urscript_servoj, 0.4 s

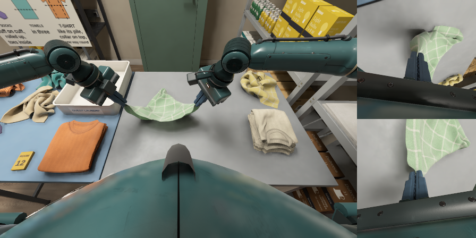R joints 95 38 -102 109 85 -60 -51, 464 -71 975, 19 30 -93, 81 49 33, 2. L joints 84 60 -90 111 90 -64 -68, 466 201 975, 19 -34 -92, 86 -40 32, 2. Torso joints 428. Base. Head 0 53. Camera 104 0 1348, 61 0 -79, 0 -100 0
servoj([1.6501, 0.6665, -1.7774, 1.8989, 1.4895, -1.0442, -0.8824]) # right
rq_move(251) # right
servoj([1.4719, 1.0544, -1.5699, 1.9302, 1.5681, -1.1165, -1.1806]) # left
rq_move(251) # left
set_torso([0.428])
set_base([0.000, 0.000, 0.0000])
set_head([0.0002, 0.9188])

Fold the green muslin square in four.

servoj([1.7316, 0.6811, -1.7405, 1.8599, 1.5892, -1.0797, -0.7625]) # right
rq_move(250) # right
servoj([1.5566, 1.0720, -1.5431, 1.8715, 1.6970, -1.1431, -1.1046]) # left
rq_move(255) # left
set_torso([0.426])
